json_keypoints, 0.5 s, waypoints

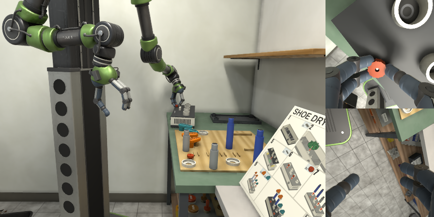R 198 -218 239, 37 0 -93, 93 0 37, 60, tips 0 -39 145, 12 38 146, -12 38 146. L 171 659 94, 0 1 -100, 89 -45 0, 14, tips 0 14 144, 12 -17 146, -12 -17 146. Base. Camera 585 -866 396, -32 93 -21, 94 33 1
{"right": {"points": [153.7, -218.5, 350.9, 161.3, -218.5, 224.7, 235.2, -218.5, 254.2], "thumb": [0.0, -39.1, 145.1], "index": [11.5, 37.6, 146.3], "middle": [-11.5, 37.6, 146.3]}, "left": {"points": [170.7, 658.3, 213.7, 186.1, 651.3, 93.6, 155.6, 666.7, 93.7], "thumb": [0.0, 14.4, 144.2], "index": [11.5, -16.9, 145.6], "middle": [-11.5, -16.8, 146.3]}, "base": [0.0, 0.0, 0.000]}

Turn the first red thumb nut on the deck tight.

{"right": {"points": [153.1, -217.8, 350.7, 161.2, -218.3, 224.4, 235.3, -218.1, 254.6], "thumb": [0.0, -39.6, 144.9], "index": [11.5, 37.4, 146.4], "middle": [-11.5, 37.4, 146.4]}, "left": {"points": [167.5, 657.5, 214.4, 166.3, 647.2, 94.5, 168.5, 667.1, 94.4], "thumb": [0.0, -5.8, 133.8], "index": [11.5, -0.8, 139.1], "middle": [-11.5, 3.8, 137.5]}, "base": [-0.4, 0.1, 0.000]}
